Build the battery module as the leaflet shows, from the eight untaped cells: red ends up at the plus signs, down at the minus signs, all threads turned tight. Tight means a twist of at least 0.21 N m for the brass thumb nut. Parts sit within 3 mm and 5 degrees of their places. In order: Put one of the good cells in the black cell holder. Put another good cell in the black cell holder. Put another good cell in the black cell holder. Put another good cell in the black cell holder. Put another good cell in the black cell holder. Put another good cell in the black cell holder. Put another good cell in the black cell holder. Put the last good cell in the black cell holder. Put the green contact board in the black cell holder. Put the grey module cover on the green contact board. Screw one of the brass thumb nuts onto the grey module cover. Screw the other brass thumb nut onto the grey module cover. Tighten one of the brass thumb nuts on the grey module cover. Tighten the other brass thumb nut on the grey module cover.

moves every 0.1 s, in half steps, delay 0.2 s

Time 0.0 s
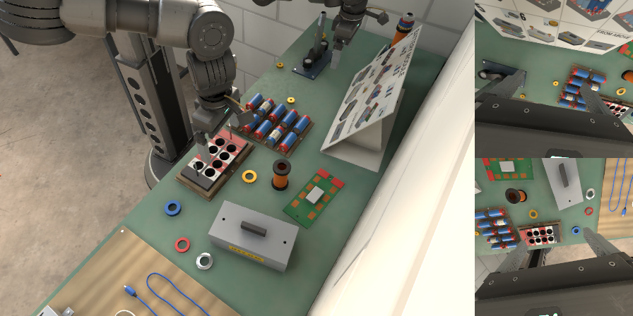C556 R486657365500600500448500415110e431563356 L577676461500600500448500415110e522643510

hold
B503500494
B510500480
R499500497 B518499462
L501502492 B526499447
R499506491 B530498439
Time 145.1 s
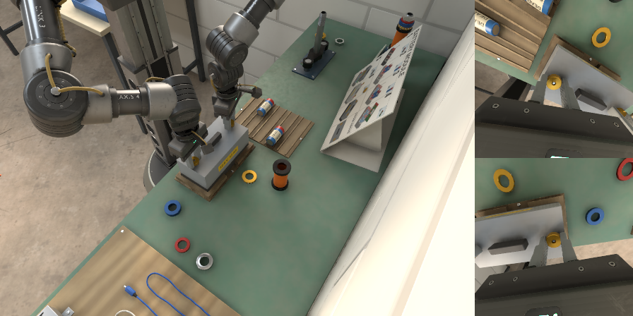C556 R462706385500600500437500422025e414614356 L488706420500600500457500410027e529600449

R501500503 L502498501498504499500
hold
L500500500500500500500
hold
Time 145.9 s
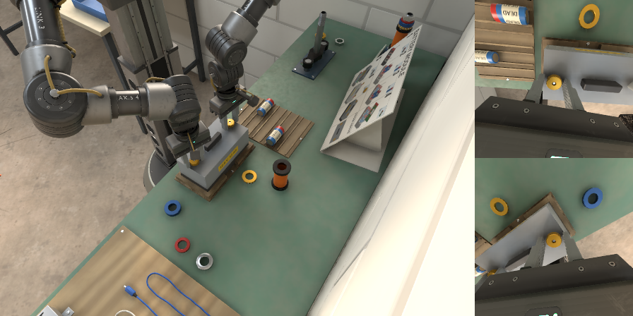C556 R462706385500600500416500446036e413615357 L489706420500600500430500428037e527597448

R500500500500408500500 L499500502500408500500
R500500500500384500500e511480493 L502500501500384500500
R499500502500384500500 L500500500500384500500
R500498500500382500500 L502500501500382500500
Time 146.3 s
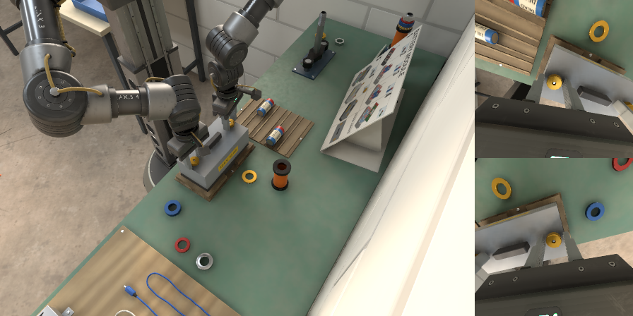C556 R462706385500600500444500417036e414614356 L489706421500600500464500407037e529599449

R500500500500382500500 L500500500500382500500
R500500500500384500500e515478495 L500500500500384500500
R499500502500382500500 L498500499500384500500
R500498500500384500500 L500500500502384501500
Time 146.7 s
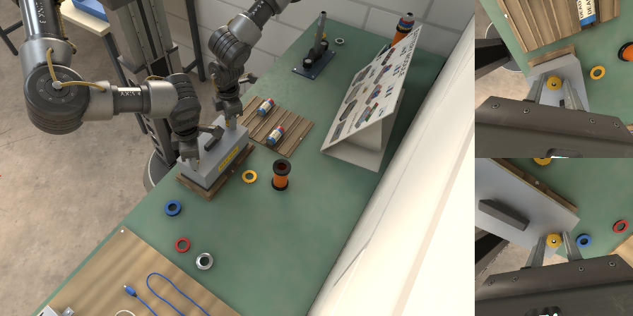C556 R462706385500600500523500403036e416610355 L489706421500600500546500411037e531607453

R500500500500384500500 L502500501502384501500e499516508
R500500500500384500500 L500500500501384498500e499506504
R500500500500384500500 L498498499501384498500e498500499
R500500500500384500500 L497500501500384500500e499498497
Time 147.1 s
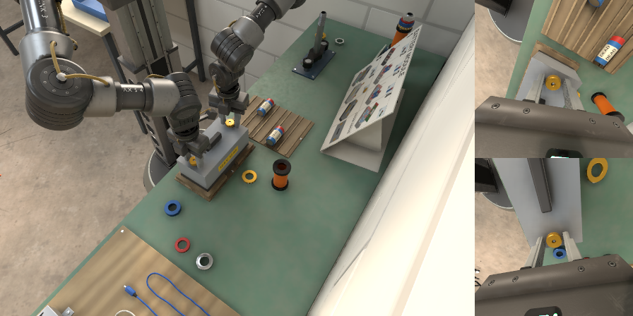C556 R462706385500600500588500452036e419606355 L489706421499600500596501473037e532613456

R499498502500384500500 L500500500500384500500e501496498
R502498501500382500500 L500500500500382500500e500500500
R500500500500384500500 L500500500500384500500e500502500
R500500500500382500500 L500500500500382500500e500500500
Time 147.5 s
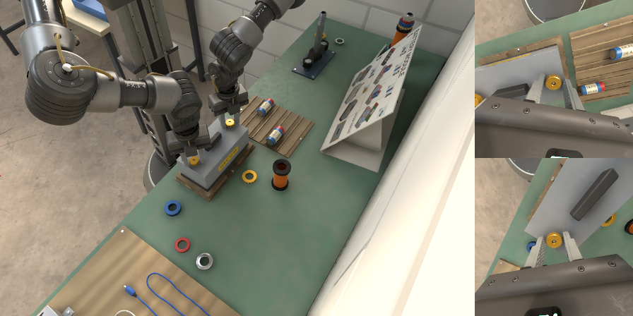C556 R462706385500600500595500531036e422602354 L489706421500600500585500553037e532612456

R499500502500382500500 L500500500502382501500e499498497
R500498500501382498500 L500498500502384501500e500500500
R498500499500384500500e503492499 L502498501500384500500e500498500
R500498500500384500500 L500500500500384500500e498500499
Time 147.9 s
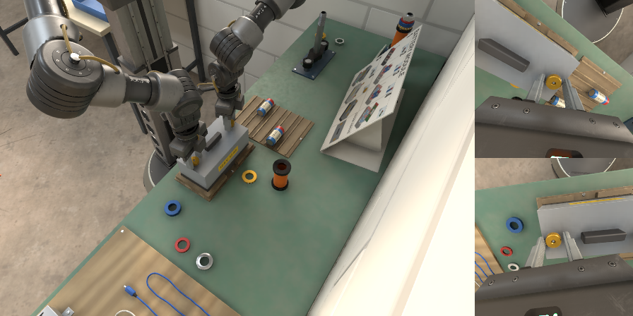C556 R462706385500600500540500592036e426598354 L489706421500600500518500598037e532613456

R499500502500384500500e498504499 L500500500502384501500e498500499
R500500500500384500500 L499500502502384501500e498502499
R500500500502384501500e494508500 L500500500500382500500e500502500
R503498499500382500500 L500500500500382500500e499498497
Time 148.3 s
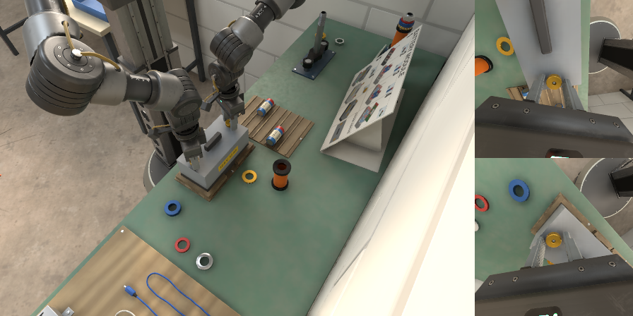C556 R462706385500600500460500592036e427596354 L489706421500600500440500580037e532613456

R499500502500382500500e496504499 L499500502500382500500e500500500
R500500500500382500500e498500499 L500498500502384501500e500498500
R497502501500392500464 L499500502502392501464
R498500499500430500500 L500500500500430500500
